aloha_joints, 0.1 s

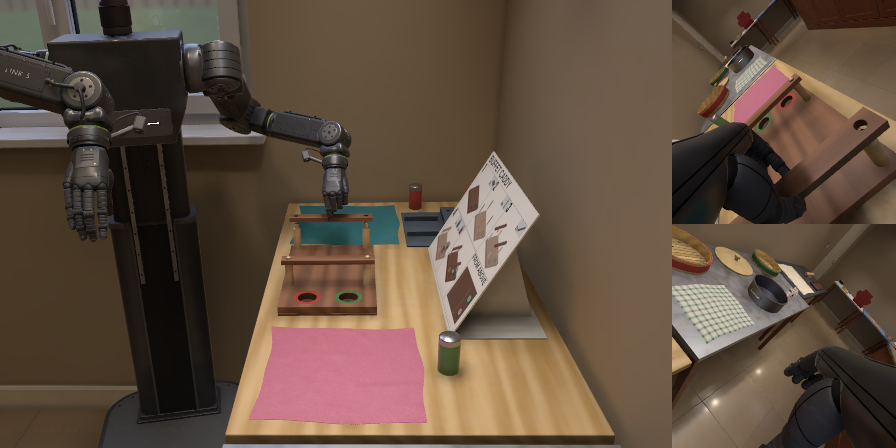R joints 109 15 -110 93 69 -67 85, 571 13 328, 0 0 -100, 100 0 0, 81, tips 13 -10 103, 18 89 104, 3 90 105, -11 90 102, -24 88 86. L joints -60 3 63 120 87 -69 -68, 85 453 110, 2 0 -100, -98 21 -2, 12, tips 13 -21 104, 12 -55 106, 6 -37 53, -9 -35 48, -18 -35 44. Torso joints 827. Base. Camera 1558 217 700, -91 15 -38, 18 98 -2
[-1.050, 0.059, 1.101, 2.096, 1.515, -1.200, -1.191, 0.15, 0.013, -0.021, 0.104, 0.012, -0.055, 0.106, 0.006, -0.037, 0.053, -0.009, -0.035, 0.048, -0.018, -0.035, 0.044, 1.896, 0.257, -1.924, 1.620, 1.213, -1.174, 1.491, 1.00, 0.013, -0.010, 0.103, 0.018, 0.089, 0.104, 0.003, 0.090, 0.105, -0.011, 0.090, 0.102, -0.024, 0.088, 0.086, 0.827, 0.000, 0.000, 0.000]

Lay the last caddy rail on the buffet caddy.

[-1.044, 0.062, 1.094, 2.092, 1.508, -1.196, -1.190, 0.00, 0.014, -0.035, 0.101, 0.014, -0.041, 0.102, 0.006, -0.038, 0.053, -0.009, -0.035, 0.047, -0.017, -0.034, 0.044, 1.896, 0.257, -1.924, 1.620, 1.213, -1.174, 1.491, 1.00, 0.013, -0.010, 0.103, 0.018, 0.089, 0.104, 0.003, 0.090, 0.105, -0.011, 0.090, 0.102, -0.024, 0.088, 0.086, 0.827, 0.000, 0.000, 0.000]
